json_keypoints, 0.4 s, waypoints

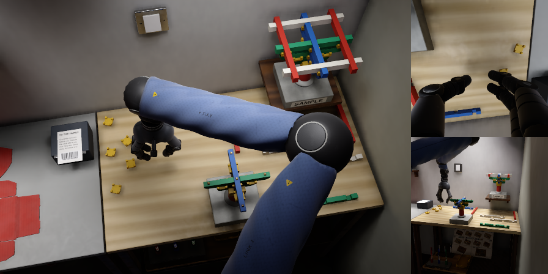R 692 50 121, -1 5 -100, -30 95 5, 34, tips 0 -29 176, 15 27 178, -15 28 178. Base. Camera 169 -286 1343, 44 15 -88, 30 -95 -1
{"arm": {"points": [692.8, 44.2, 241.0, 699.7, 24.6, 119.8, 683.4, 75.9, 122.6], "thumb": [0.0, -29.0, 176.4], "index": [15.2, 27.4, 177.6], "middle": [-15.2, 27.6, 178.4]}, "base": [0.0, 0.0, 0.000]}

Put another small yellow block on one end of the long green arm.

{"arm": {"points": [692.6, 146.6, 175.6, 697.3, 126.4, 54.4, 687.3, 179.1, 57.1], "thumb": [0.0, -29.1, 176.4], "index": [15.2, 27.2, 177.6], "middle": [-15.2, 27.8, 178.3]}}
